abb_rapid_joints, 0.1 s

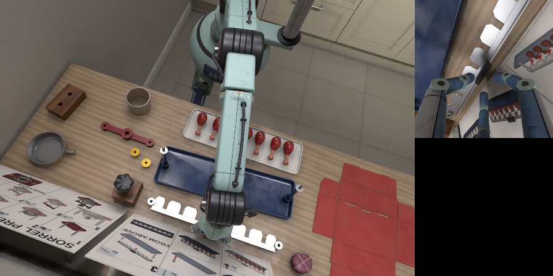R joints -10 58 45 -1 70 13, 658 116 64, -1 0 -100, 100 -5 -1, 40, tips 0 -28 147, 24 14 146, -24 14 147. Torso joints 280. Base. Camera 826 71 910, -46 -5 -89, -27 96 9
MoveAbsJ [-9.8,57.9,44.6,-1.3,70.4,12.8], vmax, fine, tool0;
g_MoveTo 39.8;
Set_thumb [0.0,-27.8,146.6];
Set_index [24.3,14.2,146.4];
Set_middle [-24.0,13.8,146.6];
Set_torso [280.0];
Set_base [0.0,0.0,0.0];

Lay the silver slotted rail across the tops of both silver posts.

MoveAbsJ [-9.7,59.1,44.2,-1.3,69.6,12.7], vmax, fine, tool0;
g_MoveTo 39.4;
Set_index [24.4,14.4,146.4];
Set_middle [-24.2,13.8,146.5];
Set_base [-0.1,0.2,0.0];
